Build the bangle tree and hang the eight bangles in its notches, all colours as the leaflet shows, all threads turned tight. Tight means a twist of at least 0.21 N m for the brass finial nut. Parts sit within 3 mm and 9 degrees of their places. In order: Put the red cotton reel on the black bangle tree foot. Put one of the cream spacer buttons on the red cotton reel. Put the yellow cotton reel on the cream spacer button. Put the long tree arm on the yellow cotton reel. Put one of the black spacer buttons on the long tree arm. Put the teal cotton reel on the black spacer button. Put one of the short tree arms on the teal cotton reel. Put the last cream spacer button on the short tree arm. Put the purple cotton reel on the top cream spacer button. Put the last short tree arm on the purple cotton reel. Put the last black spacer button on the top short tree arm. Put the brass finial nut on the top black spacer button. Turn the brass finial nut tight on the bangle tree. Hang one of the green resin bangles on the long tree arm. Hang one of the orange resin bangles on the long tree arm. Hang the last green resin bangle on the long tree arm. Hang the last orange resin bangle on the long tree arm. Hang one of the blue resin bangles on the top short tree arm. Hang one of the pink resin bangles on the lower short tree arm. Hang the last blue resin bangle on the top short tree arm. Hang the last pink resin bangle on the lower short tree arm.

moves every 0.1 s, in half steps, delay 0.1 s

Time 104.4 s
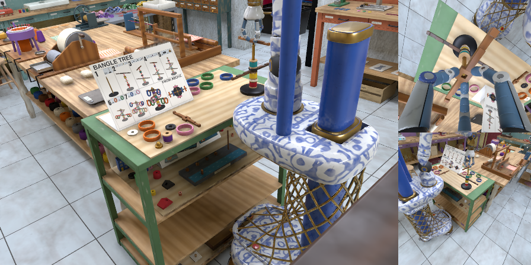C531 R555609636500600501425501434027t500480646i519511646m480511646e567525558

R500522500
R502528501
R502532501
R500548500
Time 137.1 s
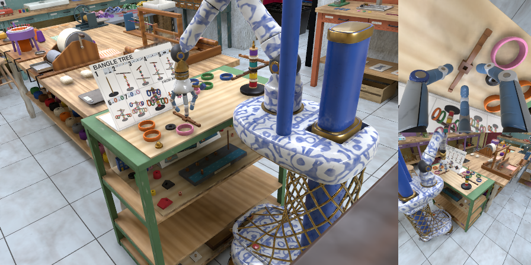C531 R473665572500600500424500435052t500466647i529517647m470517647e529544576

R500532500
R500526500
R500518500
R500508500
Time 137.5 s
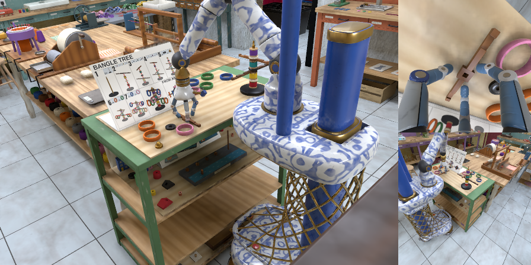C531 R473672572500600501425501434052t500466647i529517647m470517647e525547577

hold
R500500500
hold
Rt500504500i497498500m502499500
Rt500506500i495497500m504497500
Rt500506500i495497500
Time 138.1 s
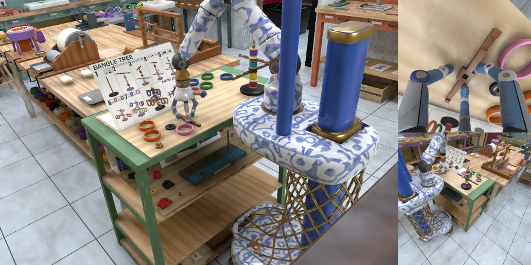C531 R473672572500600501425501434049t500469647i528516647m471517647e525547577

Rt500506500i495497500m504498500
Rt500506500i495497500m504498500
Rt500506500i495497500m504498500
Rt500506500i495497500m504498500
